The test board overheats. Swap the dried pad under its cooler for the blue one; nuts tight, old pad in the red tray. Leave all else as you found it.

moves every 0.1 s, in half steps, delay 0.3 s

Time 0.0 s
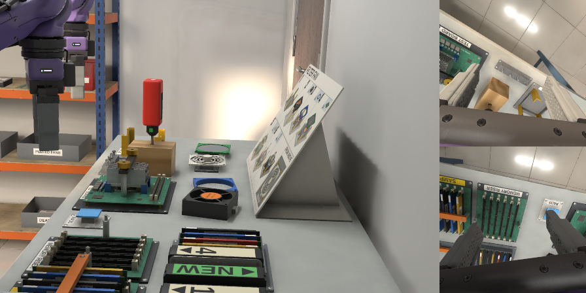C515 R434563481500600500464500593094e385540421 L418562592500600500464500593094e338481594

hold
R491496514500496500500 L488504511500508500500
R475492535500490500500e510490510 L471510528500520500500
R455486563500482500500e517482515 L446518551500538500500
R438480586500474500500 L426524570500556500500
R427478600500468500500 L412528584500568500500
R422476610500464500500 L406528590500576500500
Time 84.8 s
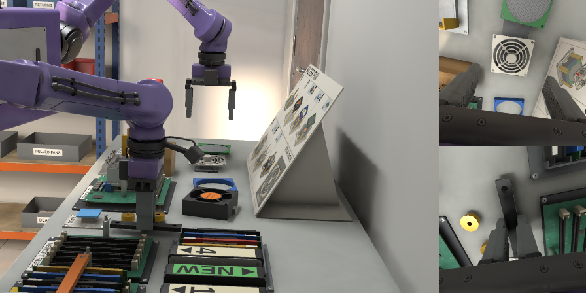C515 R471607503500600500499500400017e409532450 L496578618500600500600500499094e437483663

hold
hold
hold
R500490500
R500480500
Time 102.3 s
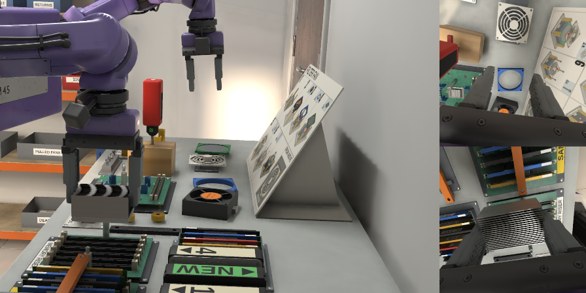C515 R462578456500600500400500501080e380528438 L490557595508600503600492499053e448500669

L418502368e524458394
L420502366e521464389
L423502367498500504500
L424504365497500506500
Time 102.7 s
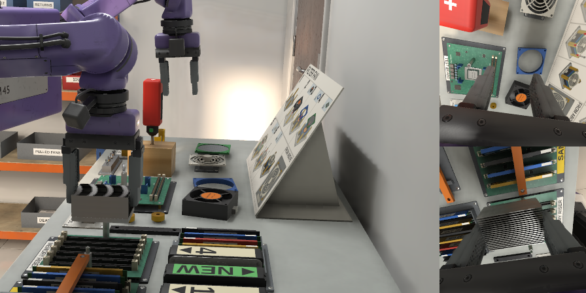C515 R462578456500600500400500501080e380528438 L477557575507600502600493500053e452491654

L426502364
L426502364e499486371
L426502364497500503500
L426502364498500504500
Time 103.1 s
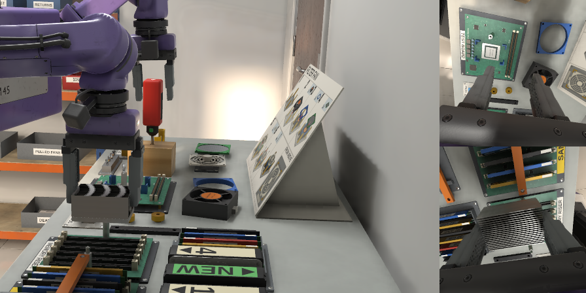C515 R462578456500600500400500501080e380528438 L465558554506600502600494500053e454486635

L427506365497500506500
L428518367e476518371
L434540375e479532379
L446576400497500503500e497554398
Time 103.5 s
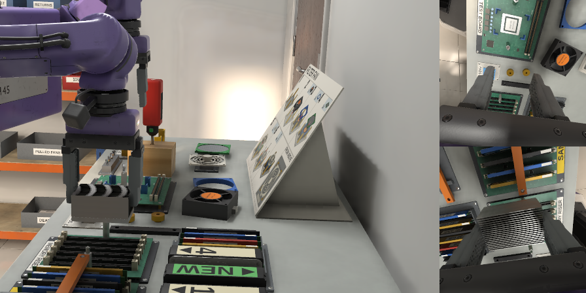C515 R462578456500600500400500501080e380528438 L454557532504600502600496499053e451485614

L462608428497500503500e508564418
L478634460496500504500e518568444
L491646481e522568457
L494650494e522568465
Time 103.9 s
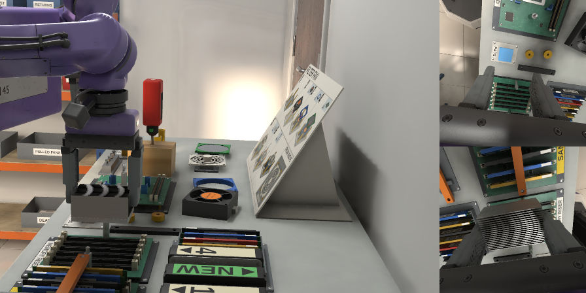C515 R462578456500600500400500501080e380528438 L445567515503600502600497499053e449491596

L496644498497500503500
L497624500
L497596500
L499556501499500501500
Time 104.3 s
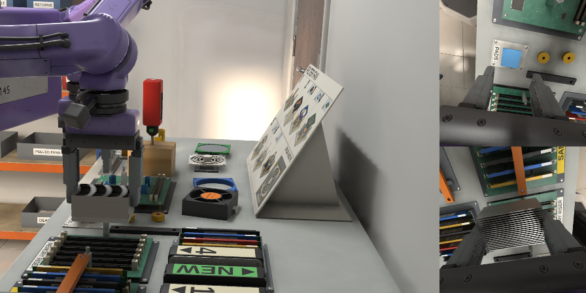C515 R462578456500600500400500501080e380528438 L444590513501600500600499500053e453502590

L499528501
hold
hold
L500500500
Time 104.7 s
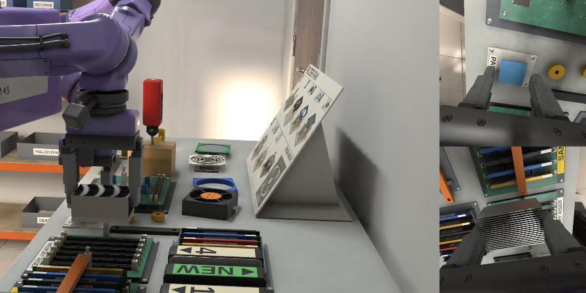C515 R462578456500600500400500501080e380528438 L444602513500600500600500499053e453507587

hold
L499504501
L499510501501500501500
L499514501
L499516501
L501514501
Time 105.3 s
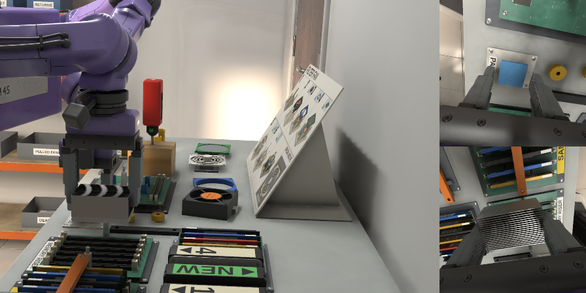C515 R462578456500600500400500501080e380528438 L444602513500600500600500499053e453508586

hold
hold
L499500501
L497500500500500500484
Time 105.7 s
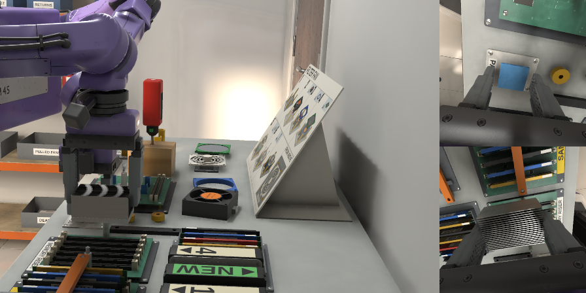C515 R462578456500600500400500501080e380528438 L444605513500600500600500499053e454509586

hold
hold
hold
hold
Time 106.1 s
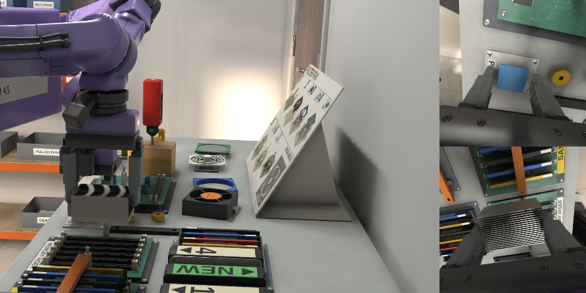C515 R462578456500600500400500501080e380528438 L443605513500600500600500499039e454509586

hold
L500490500
L501476501e504492510
L500444503e502474520
L503414509e501458530
L509394530e503440552
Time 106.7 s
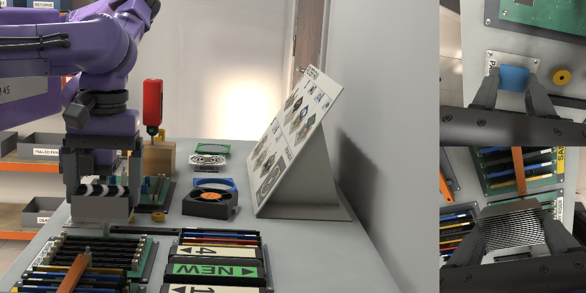C515 R462578456500600500400500501080e380528438 L443604513500600500600500499039e453509586

L516392557e508434575
L525416590e517438599
L533446615e524450615
L539474634e527464627
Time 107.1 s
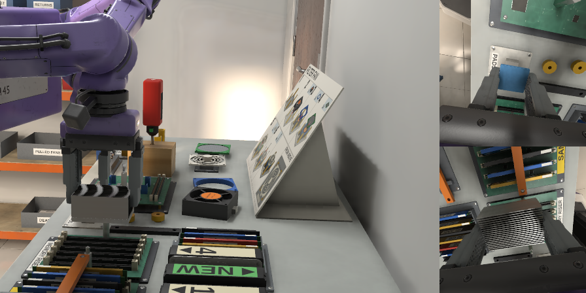C515 R462578456500600500400500501080e380528438 L445590516500600500600500500039e454501593

L540492641e524476632
L538510635e520490625
L532528621e517502608
L523560591e520520567
